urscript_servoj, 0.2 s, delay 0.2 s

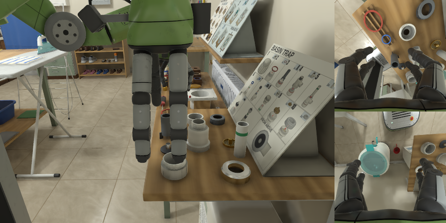R joints -2 -53 91 80 107 163 27, 365 -186 264, 0 0 -100, 14 99 0, 126, tips 18 -74 147, 18 74 147, -18 74 147, -18 -74 147. L joints 16 -25 61 72 128 138 -108, 422 296 153, -1 -1 -100, 78 -62 0, 77, tips 18 47 147, 18 -46 147, -18 -46 147, -18 46 147. Torso joints 830. Base. Camera 348 -464 394, 6 91 -40, 100 -8 -3
servoj([-0.0396, -0.9332, 1.5941, 1.3963, 1.8647, 2.8406, 0.4710]) # right
rq_move(0) # right
set_thumb([0.018, -0.074, 0.147]) # right
set_index([0.018, 0.074, 0.147]) # right
set_middle([-0.018, 0.074, 0.147]) # right
set_ring([-0.018, -0.074, 0.147]) # right
servoj([0.2868, -0.4402, 1.0627, 1.2521, 2.2315, 2.4138, -1.8784]) # left
rq_move(100) # left
set_thumb([0.018, 0.047, 0.147]) # left
set_index([0.018, -0.046, 0.147]) # left
set_middle([-0.018, -0.046, 0.147]) # left
set_ring([-0.018, 0.046, 0.147]) # left
set_torso([0.830])
set_base([0.000, 0.000, 0.0000])

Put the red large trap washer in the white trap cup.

servoj([-0.0407, -0.9342, 1.5954, 1.3953, 1.8634, 2.8408, 0.4709]) # right
servoj([0.4835, -0.2437, 0.7651, 1.2170, 2.3931, 2.1580, -1.4290]) # left
rq_move(103) # left
set_thumb([0.018, 0.045, 0.147]) # left
set_base([0.000, 0.000, -0.0001])
